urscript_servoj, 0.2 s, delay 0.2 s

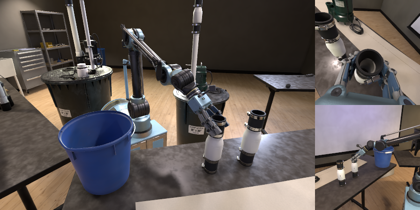R joints 0 -2 109 17 42 157, 946 53 237, 73 20 -65, 26 -96 0, 58. Camera 1333 -464 612, -79 46 -41, 51 86 -1
servoj([-0.0046, -0.0310, 1.9084, 0.2973, 0.7374, 2.7473])
rq_move(131)

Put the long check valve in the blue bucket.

servoj([-0.0021, -0.0558, 1.8186, 0.2967, 0.7386, 2.7442])
rq_move(157)
